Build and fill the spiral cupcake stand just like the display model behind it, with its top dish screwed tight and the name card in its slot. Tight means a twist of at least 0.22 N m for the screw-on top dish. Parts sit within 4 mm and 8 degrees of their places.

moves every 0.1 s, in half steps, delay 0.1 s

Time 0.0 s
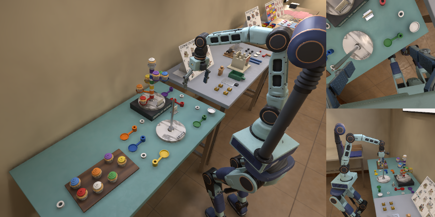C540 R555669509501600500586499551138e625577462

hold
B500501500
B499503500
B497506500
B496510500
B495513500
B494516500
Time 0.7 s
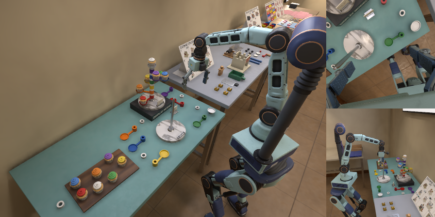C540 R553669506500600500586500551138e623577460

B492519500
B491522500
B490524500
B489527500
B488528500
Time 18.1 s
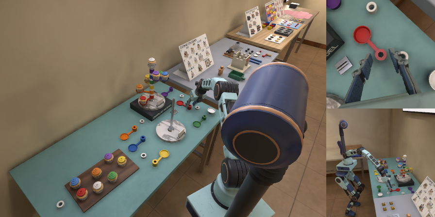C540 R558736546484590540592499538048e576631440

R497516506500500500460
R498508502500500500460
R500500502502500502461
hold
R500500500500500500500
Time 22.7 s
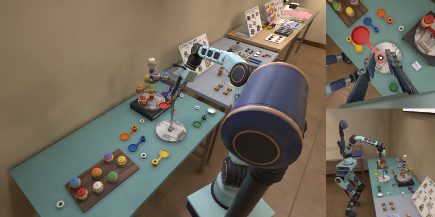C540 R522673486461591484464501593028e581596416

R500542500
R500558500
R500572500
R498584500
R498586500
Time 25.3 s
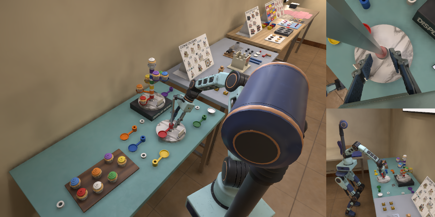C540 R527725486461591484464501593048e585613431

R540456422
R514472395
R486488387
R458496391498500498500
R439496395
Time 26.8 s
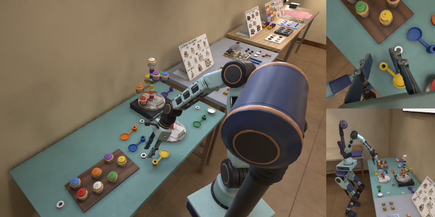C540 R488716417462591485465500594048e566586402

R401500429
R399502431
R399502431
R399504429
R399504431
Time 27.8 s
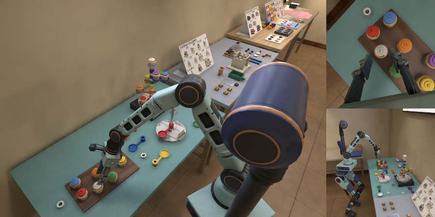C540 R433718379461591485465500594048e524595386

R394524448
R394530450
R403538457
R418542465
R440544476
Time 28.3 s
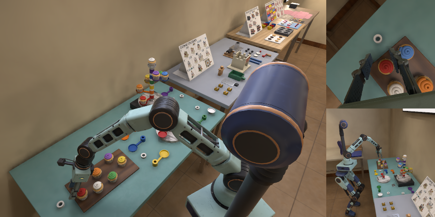C540 R405724365461591485465500594048e504612374

R459540483
R473534492
R483526496
R492514501
R498504500
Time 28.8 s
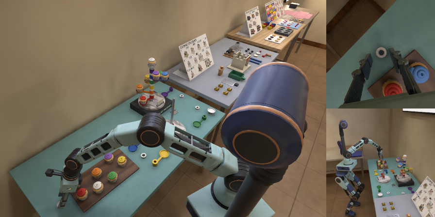C540 R394734360460591486465499594048e496625370

hold
hold
R494514499
R490528497
R487532496
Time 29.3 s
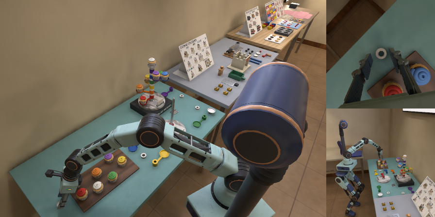C540 R393736360459590486465499594048e495626370

R490524497500502502460
R494514499500502502460
R498506498500500500460
R498500500500500500460
hold
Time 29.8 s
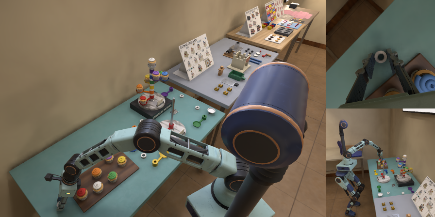C540 R390741359459590486466499594030e493632369

hold
hold
hold
R500486500
R500474500
R505462503
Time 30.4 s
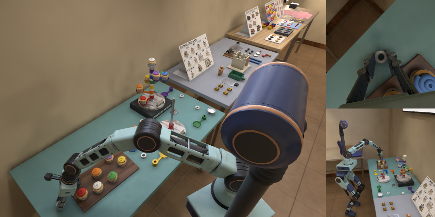C540 R390739359459590486466499594029e493631369

R512458510
R524448527499500496500
R540440541501500492500
R557436559503500490500
R568440569504502487500
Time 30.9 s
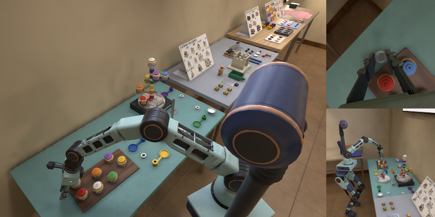C540 R397726366462591487466499594029e499620372

R576442580504502487500
R578448582504502487500
R580452584502504488500
R582454583502506488500
R582454583503508490500e550458513
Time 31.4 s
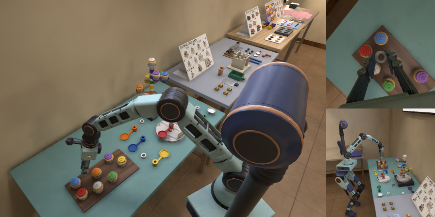C540 R418711388471595491469499595029e512604379

R583454585503508490500e550460511
R583454585503508492500e550464513
R583456587501510492500e551466515
R583458587501510494500
R581458590501512496500
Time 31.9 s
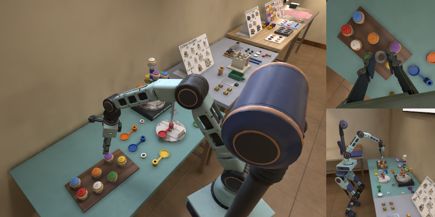C540 R440699411477597495477499597029e527593383

R583458585500512498500
R584458583500514498500
R586460583500514500500
R586460579500514502500
R588460579499516504500
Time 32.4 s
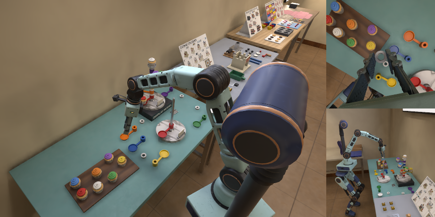C540 R463687434476597498490499599029e542585386

R589460576499518504500
R589460576501518506500
R591460576501520508500
R593460576501520508500
R593460576501520508500
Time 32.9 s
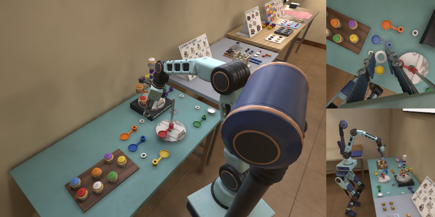C540 R488676455470595502507500600029e555581387

R593462576501522510500
R591464576502522512500
R585474571504522512500
R576482564503520510500
R564488556503516508500
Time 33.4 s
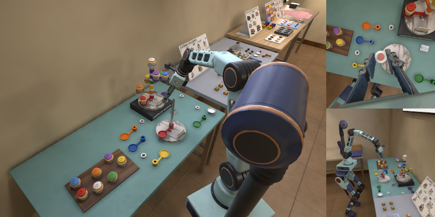C540 R512667475462592511527500596029e564579388

R551494545503512506500
R535502531502508502500
R523502521e495506509
R512502512500502500500
R503502504
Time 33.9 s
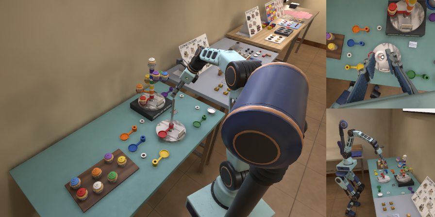C540 R522666485459590515534500594029e567581391

hold
hold
R500508500
R500516500
R500520500
R500520500
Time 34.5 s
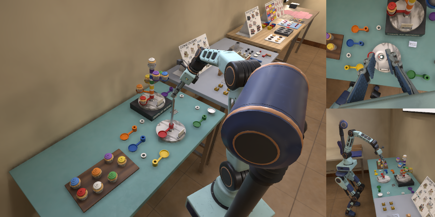C540 R523668485459590515534500594029e566581392

R500522500
R500526500
R500528500
R500528500
R500536500
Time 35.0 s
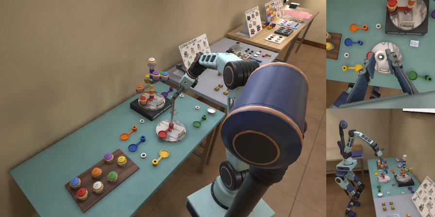C540 R522675485459590515534500594029e566582394

R500546500
R500562500
R502576500
R500586500
R500588500
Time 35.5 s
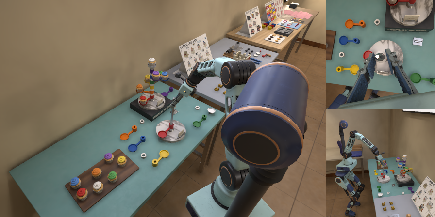C540 R522689485459590515534500594029e565585400

R500588500
R500588500
R502584500
R502576498
R500556500
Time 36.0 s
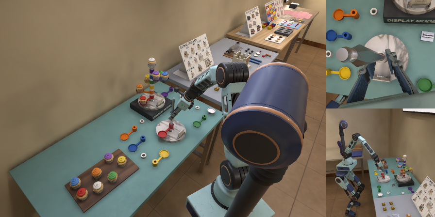C540 R522714485459590515534500594029e565593411

R500540500
R500528500
R500520500500500498519
R500510500
R500504500
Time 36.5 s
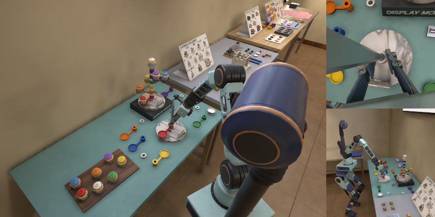C540 R522724485460590515534500594032e566598417

hold
hold
hold
R511488494
R523474489500502500500
R532458481497512494500
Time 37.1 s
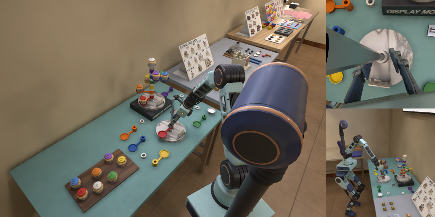C540 R523724485460590515534500594048e566597417

R529450474494522487500
R508438458489534481500
R486436445487544478500
R453442440483550476500
R423456440481552478500
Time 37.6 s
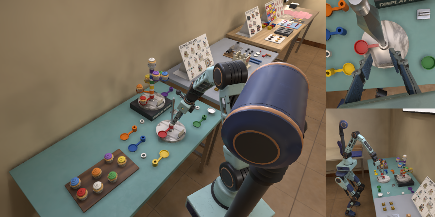C540 R527710476475595517556500583048e558586399

R399474454483554482500
R386490467486554488500e406528477
R381506488491552493500
R380520507498548498500
R383532518504546501500
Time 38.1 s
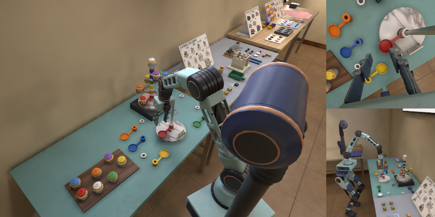C540 R501704465495599511589500545048e535590389

R385540526513546504500
R392548535521544505500
R399554540527542506500
R415562542529538504500
R435564541531532502500
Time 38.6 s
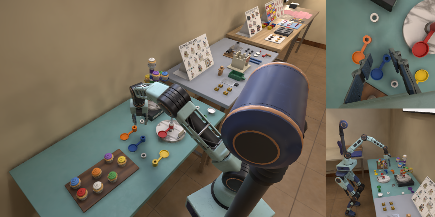C540 R471715473500597524600499505048e511610388

R461560536526524500500
R480552529520518499500
R493540521514510500500
R498530514
R503516508
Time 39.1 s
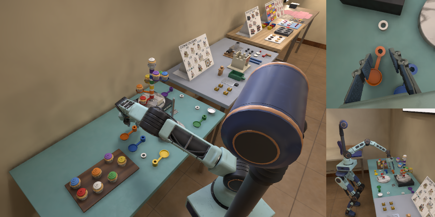C540 R460730481508590543599499483048e497630385

hold
hold
hold
R501516508
R502530514
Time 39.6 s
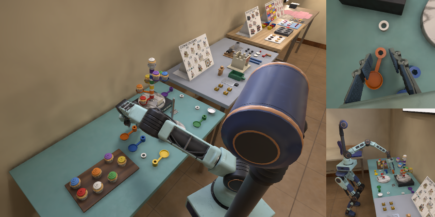C540 R461732482507590543599500483048e497631385

R504534516
R502526514500500500460
R501516508500500500460
R499508504500500502460
R500500500500500502460
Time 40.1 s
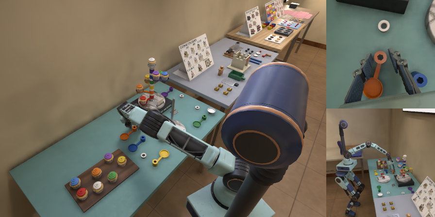C540 R461738486508590543599499483040e497637389

R500500500
hold
hold
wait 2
R500488500
R502474500
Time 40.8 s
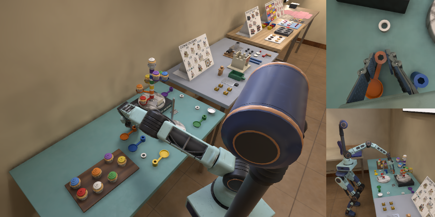C540 R461739486507590543599500483028e497637389

R502460500
R504452499498502500500
R512440498486510502500e516474514
R522428499475520506500e530470538
R536416501465528509500
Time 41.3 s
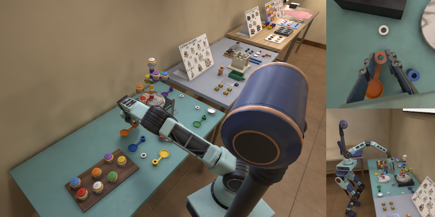C540 R462727485508591540598500480028e499630389

R551404501460534514500
R563396499462538515500
R568396498470540514500
R572396496479542511500
R576398497489544506500
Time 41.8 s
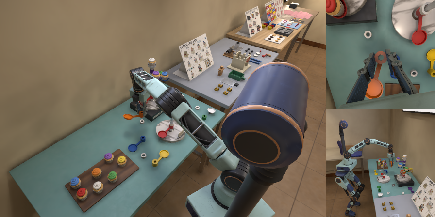C540 R476702485504600508587501450028e513619403

R579402499500544498500
R583404501509542489500
R585408500515542478500e500468460
R587414502520542469500
R579432503520538467500
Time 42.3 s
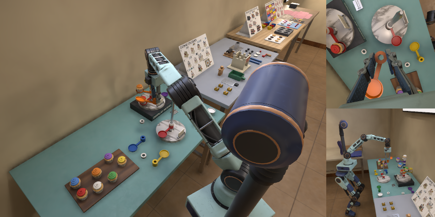C540 R498675485510599508560501420028e521605397

R575450504516532468500
R565470503512526472500
R555486500509520479500
R542498500506510485500
R533502502503504492500
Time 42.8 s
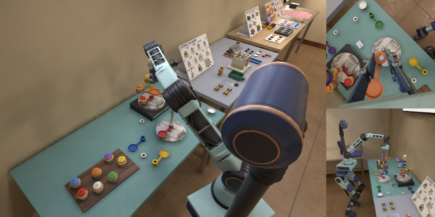C540 R517664485537592515536501407028e518604392

R518502501
hold
hold
hold
R500506500
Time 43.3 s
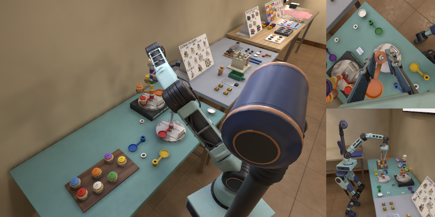C540 R521664485541590515534501406028e518604391

R500514500
R500520500
R500522500
R500522500
R500524500500500502500
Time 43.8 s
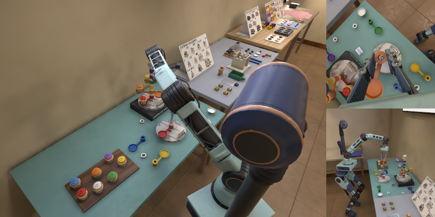C540 R522668485541590515534500406028e517605391

R500526500
R500526500
R500532502
R500542502
R500556502
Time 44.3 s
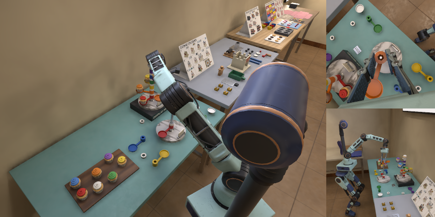C540 R521675485540590515534501406028e515606391

R502570502
R502580502
R502584502e477534507
R502586502
R500584502
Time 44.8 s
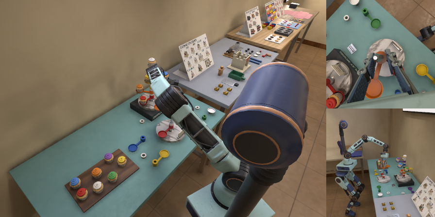C540 R521695485540590515534501406028e511612392

R502580502
R502572502
R502556502
R502536502
R502524502
